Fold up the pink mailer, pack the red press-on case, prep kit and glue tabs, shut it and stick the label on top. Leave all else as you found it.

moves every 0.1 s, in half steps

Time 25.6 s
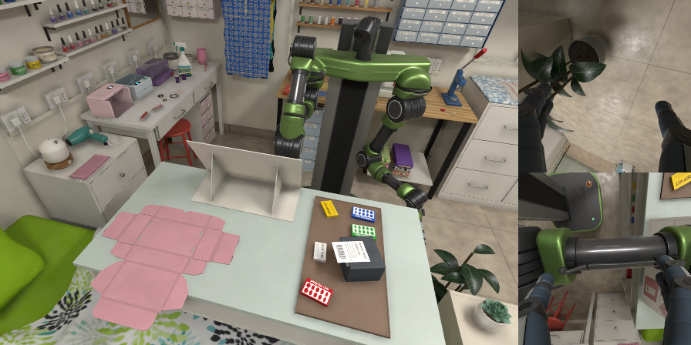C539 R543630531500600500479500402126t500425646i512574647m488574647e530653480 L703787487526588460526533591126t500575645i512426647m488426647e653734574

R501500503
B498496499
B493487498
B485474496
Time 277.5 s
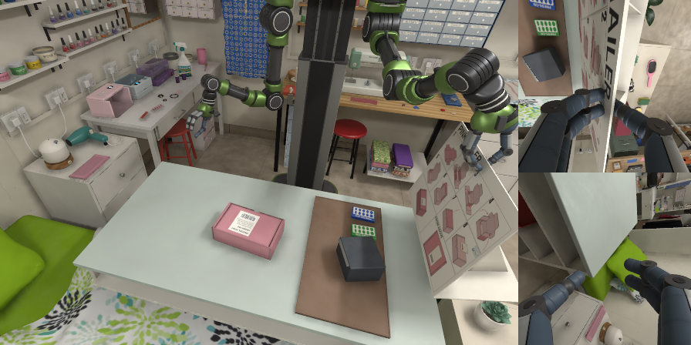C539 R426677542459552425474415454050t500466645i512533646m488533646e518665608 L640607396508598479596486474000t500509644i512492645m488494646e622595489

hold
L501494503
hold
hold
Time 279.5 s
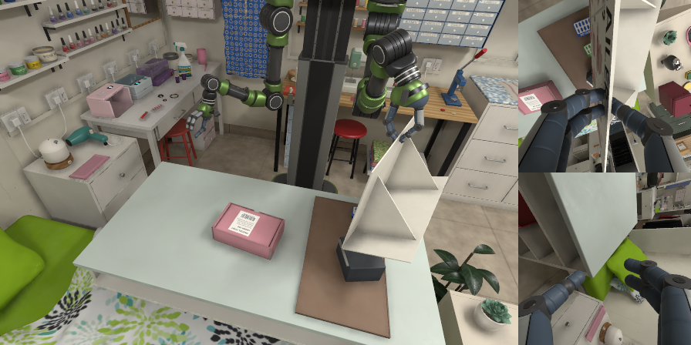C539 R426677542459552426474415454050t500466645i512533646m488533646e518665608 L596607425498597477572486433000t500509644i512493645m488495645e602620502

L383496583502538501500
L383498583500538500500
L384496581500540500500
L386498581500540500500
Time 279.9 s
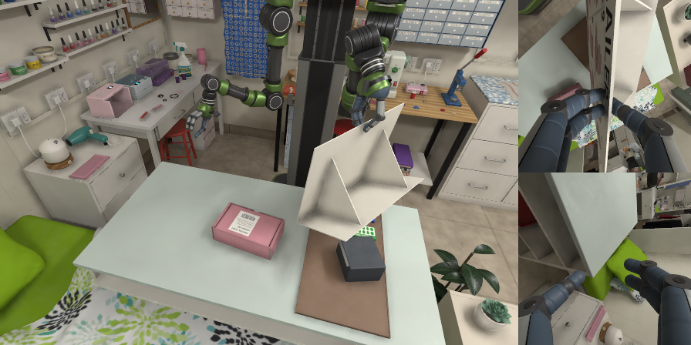C539 R426677542459552426474415454050t500466645i512533646m488533646e518665608 L575607439494597479555486418000t500509644i512493645m488495645e592625509

L386496581500538500500
L386498581500538500500
L386498581502538501500
L386498581502538501500
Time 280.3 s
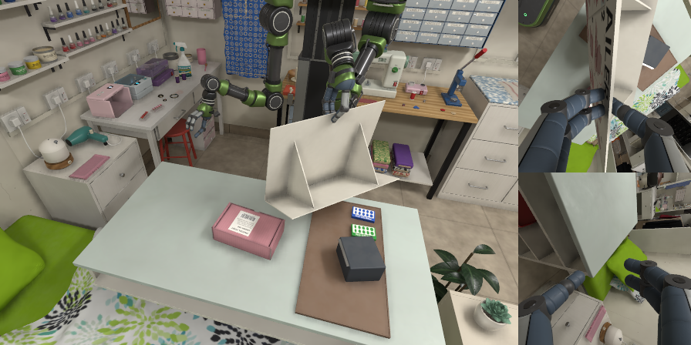C539 R426677542459552426474415454050t500466645i512533646m488533646e518665608 L555607452489598481535486407000t500509644i512493645m488495645e583627517

L386496581500538500500
L386496581499538502500
L386496581499540502500
L386498581500540500500
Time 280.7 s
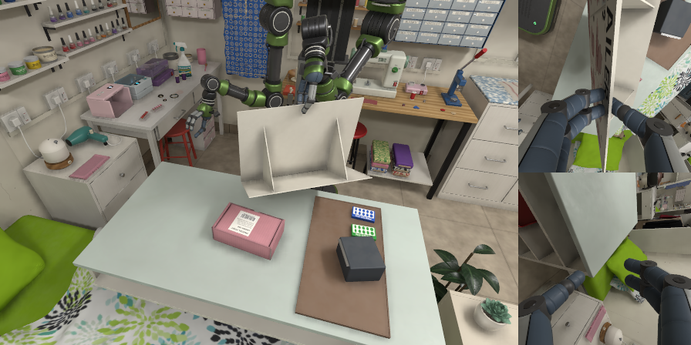C539 R426677542459552426474415454050t500466645i512533646m488533646e518665608 L535607466485598484513486402000t500509644i512493645m488495645e574628525

L386498581500538500500i500512494
L387496579500538500500
L387496579499538502500
L386496581499540502500
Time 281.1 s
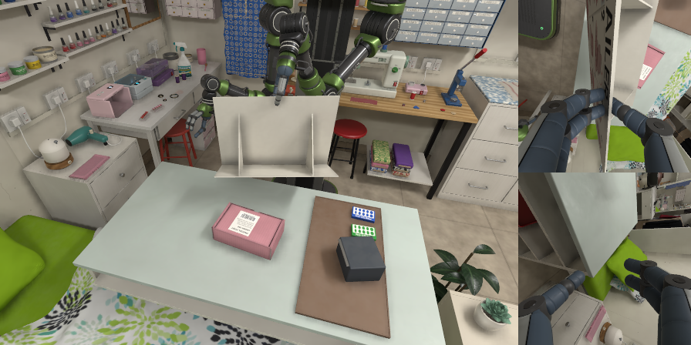C539 R426677542459552426474415454050t500466645i512533646m488533646e518665608 L514607479482598488490486402000t500509644i512493645m488495645e565626532

L386496581499538502500
L394496577501536503500
L426498554501526503500
L466496529
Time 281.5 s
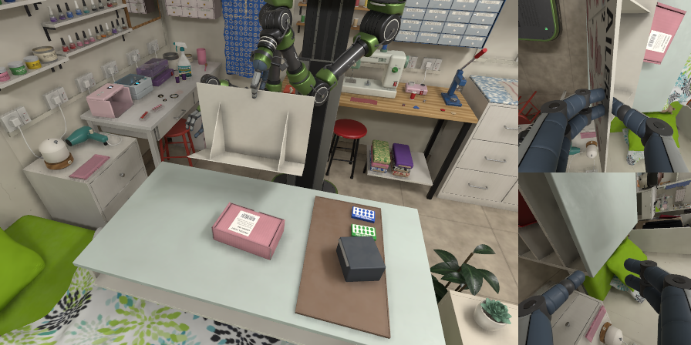C539 R426677543459552425474415454050t500466645i512533646m488533646e518665608 L497607491480598492471486405000t500509644i512493645m488495645e558624539

hold
L504496501
hold
hold
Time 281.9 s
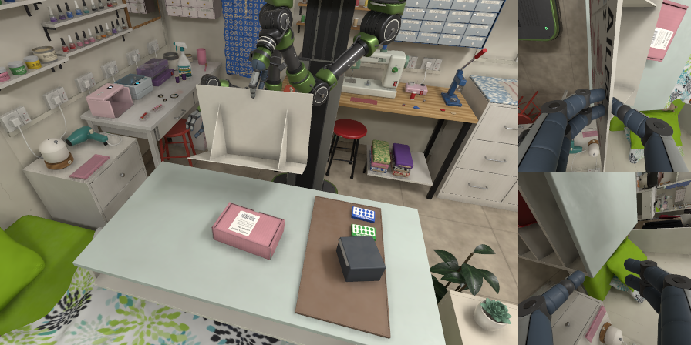C539 R426677542459552425474415454050t500466645i512533646m488533646e518665608 L497607491479598492470486405000t500509644i512493645m488495645e558623539

hold
hold
L506498500
hold
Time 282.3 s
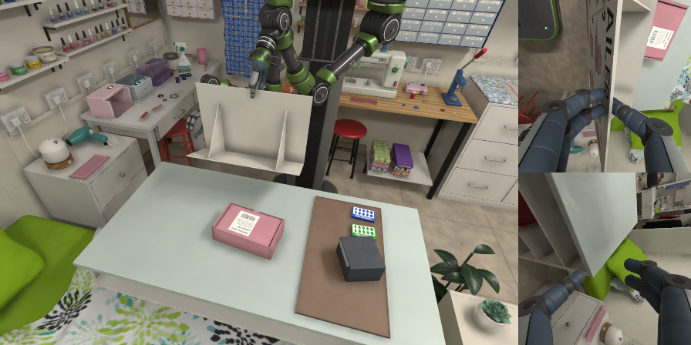C539 R426677543459552425474415454050t500466645i512533646m488533646e518665608 L497607491479598492470486405000t500509644i512493645m488495645e558624539

hold
hold
hold
L503536503
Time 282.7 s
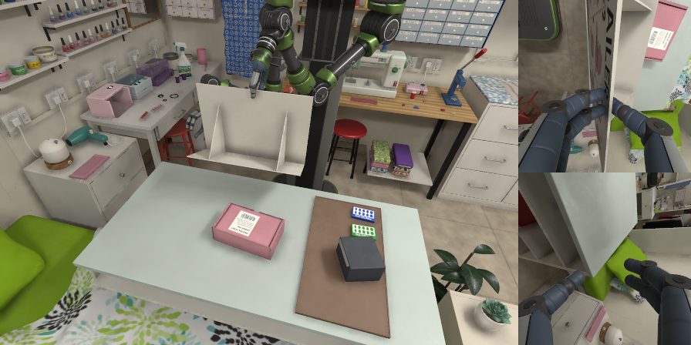C539 R426677542459552425474415454050t500466645i512533646m488533646e518665608 L497607491479598492470486405000t500509644i512493645m488495645e558624539

L503578503
L504610501
L504614501
L504606501
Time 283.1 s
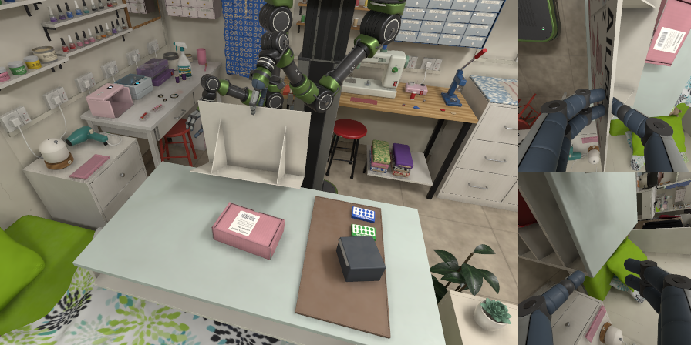C539 R426677542459552425474415454050t500466645i512533646m488533646e518665608 L497625491479598492470486405000t500509644i512493645m488495645e564633543

L503592503
L503574503
L504558501
L504534501i500511495m500516491
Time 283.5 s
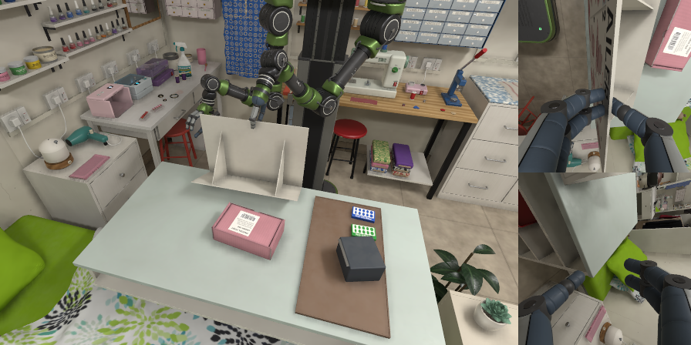C539 R426677543459552425474415454050t500466645i512533646m488533646e518665608 L497638491479598492470486405000t500509644i512493645m488495645e570640547

L502514501
hold
hold
L496504473t500488494i500509496m500513493
L488508446t500491497i500507498m500511495
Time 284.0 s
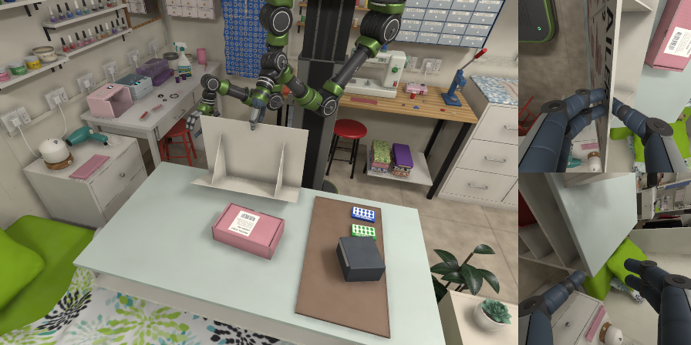C539 R426677543459552425474415454050t500466645i512533646m488533646e518665608 L497639490479597492470486405000t500510644i512493645m488496645e571641547

L483514423t500494498i500505499m500509496
L482516419t500495498i500503499m500507496
L482520419t500495498i500502499m500505497
L481522421t500495498i500501500m500504498
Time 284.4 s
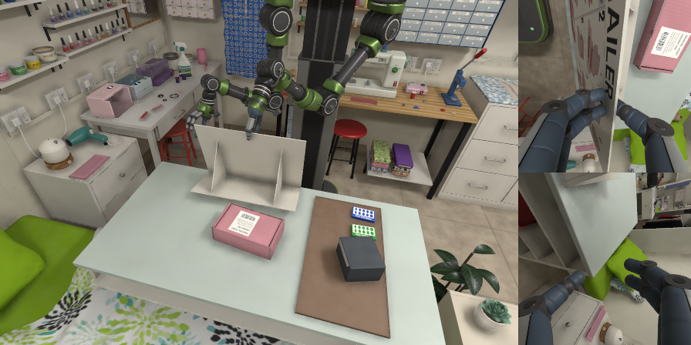C539 R426677542459552425474415454050t500466645i512533646m488533646e518665608 L493642476480598493470487405000t500512645i512493645m488497644e569636540

L483522427497500501500t500495498i500500501m500503499
L485522434t500496498m500502499
L488520446t500495498
L491518455t500495498i500501499m500502499
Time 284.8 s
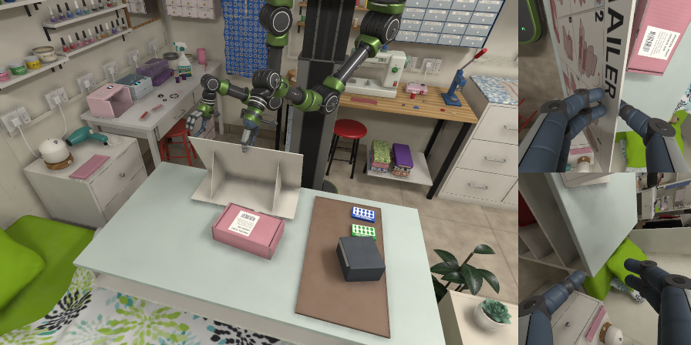C539 R426677543459552425474415454050t500466645i512533646m488533646e518665608 L490646465480598493470487405004t500514646i512491646m488496645e568631534

L496510472m500501500
hold
Lt500493497i500503499
hold
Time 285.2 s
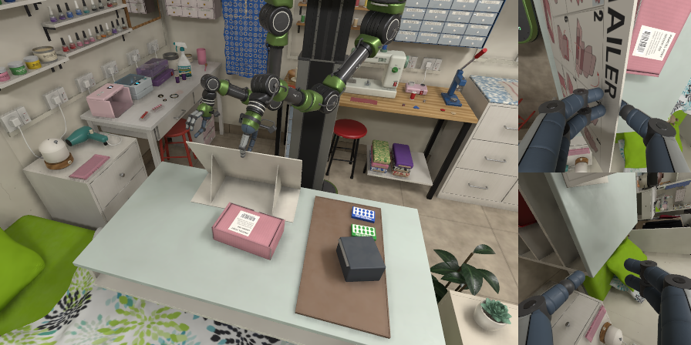C539 R426677543459552425474415454050t500466645i512533646m488533646e518665608 L489648461479598493470487405005t500515646i512490646m488495645e568629533

hold
Lt500497499i500502500m500501500
L501500503t500500501i500500501m500500501
Lt500501500i500498500m500498500
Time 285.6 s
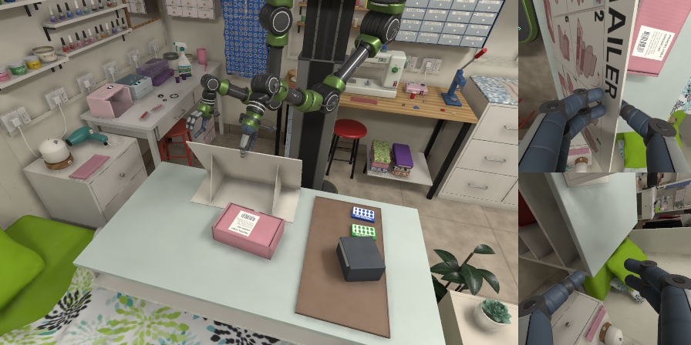C539 R426677542459552425474415454050t500466645i512533646m488533646e518665608 L489647461479598492471486405006t500516646i512490646m488495645e568629533

Lt500502500i500497500m500497500
Lt500503499i500495500m500495500
L503498503500500500500t500508499i500491500m500488500
Lt500517499i500484500m500480501
